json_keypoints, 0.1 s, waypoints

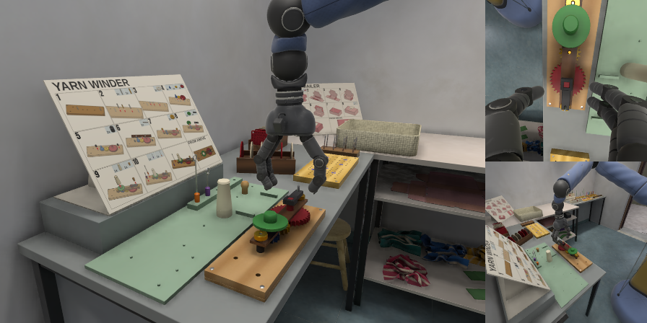R 491 -698 112, -7 3 -100, 99 -10 -8, 82, tips 0 -52 177, 15 52 178, -15 52 179. Base. Camera 320 -13 373, 38 -88 -29, -92 -39 0
{"arm": {"points": [500.0, -700.8, 231.6, 440.7, -692.5, 115.8, 541.5, -702.7, 108.1], "thumb": [0.0, -52.1, 177.0], "index": [15.2, 52.1, 178.1], "middle": [-15.2, 52.0, 178.5]}, "base": [0.0, 0.0, 0.000]}

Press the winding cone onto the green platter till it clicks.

{"arm": {"points": [499.9, -700.2, 231.3, 407.0, -689.7, 118.0, 575.0, -704.4, 105.3], "thumb": [0.0, -87.4, 177.7], "index": [15.2, 85.4, 179.1], "middle": [-15.2, 85.8, 179.5]}, "base": [-0.3, -0.4, 0.000]}
